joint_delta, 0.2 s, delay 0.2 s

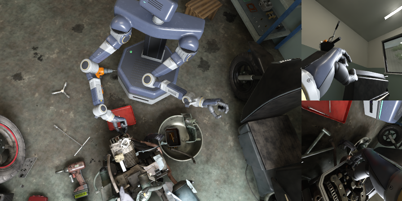R joints 34 58 -82 61 -75 57 8, 601 -49 289, 69 58 -43, -72 48 -51, 15, tips 15 32 124, 24 62 125, 6 62 125, -10 40 63, -22 39 57. L joints -40 52 83 113 -35 15 14, 453 484 677, 66 75 4, 41 -31 -86, 12, tips 18 -28 106, 17 -66 108, 6 -43 74, -10 -40 66, -22 -39 60. Torso joints 23. Base. Camera 881 62 1641, -38 1 -92, -24 97 11

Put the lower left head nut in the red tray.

R506394612405688538562501t500500500i500500500m500500500r500500503l500500502 L500500500500500500500501t500500500i500500500m500499499r500500500l500500500 B500500500
